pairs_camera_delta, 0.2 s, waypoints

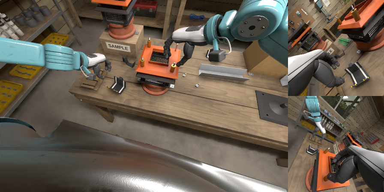R 108 -135 399, -11 41 91, -69 -69 23, 36, tips 15 21 125, 23 72 126, 6 72 125. L -192 -114 538, 2 41 91, -36 85 -38, 37, tips 15 -21 124, 24 -73 126, 7 -73 125. Base. Camera 573, 0 -47 -88

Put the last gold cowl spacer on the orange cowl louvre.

R: position x=-1 y=+0 z=+0 rotation rx=+0.0 ry=+0.1 rz=+0.0 thumb thumb_x=+0 thumb_y=+0 thumb_z=+0 middle middle_x=+0 middle_y=+1 middle_z=+1 | L: position x=-1 y=+0 z=+0 rotation rx=+0.0 ry=+0.1 rz=+0.0 grip=+1 thumb thumb_x=+0 thumb_y=+0 thumb_z=+0 index index_x=+0 index_y=+0 index_z=+0 middle middle_x=+0 middle_y=+0 middle_z=+0 | base forward=-12 left=+25 turn_left=-1.6
